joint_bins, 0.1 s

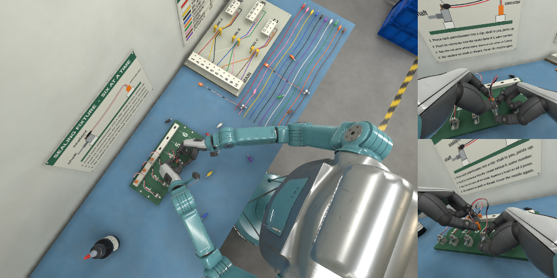R joints 24 10 -36 84 33 -30 56, 532 33 47, 9 85 -52, 99 -13 -4, 8, tips 15 31 124, 15 64 125, 7 45 64. L joints 30 16 -33 99 23 -62 54, 543 48 89, 6 -55 -83, -100 -10 0, 0, tips 16 -37 124, 18 -54 125, 7 -45 63. Torso joints 330. Base. Camera 369 89 1139, 10 -17 -98, -87 -49 0

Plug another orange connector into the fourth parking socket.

127 128 128 129 128 128 128 0 128 128 128 128 128 128 128 128 128 127 127 127 128 126 129 129 1 128 128 128 128 128 128 128 128 128 128 128 128 128
